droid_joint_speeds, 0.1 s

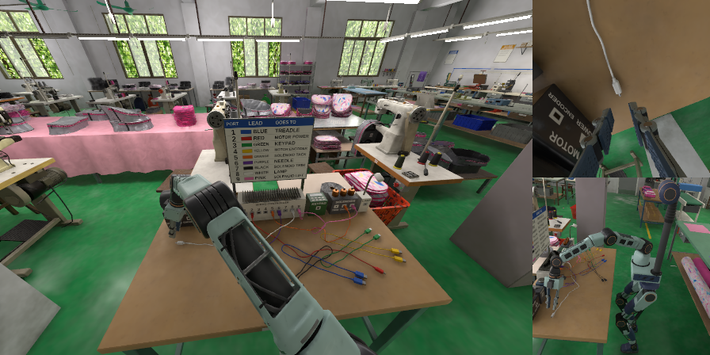R joints -39 63 -9 52 28 53 -59, 595 479 95, 6 34 -94, -98 18 0, 29. Torso joints 364. Base. Head -6 32. Camera 9 126 722, 84 -9 -53, -10 -99 0

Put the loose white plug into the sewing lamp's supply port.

[0.09, 0.18, 0.13, 0.06, 0.00, -0.19, -0.27, 0.79, 0.000, 0.000, 0.000, 0.00, 0.00, 0.00]
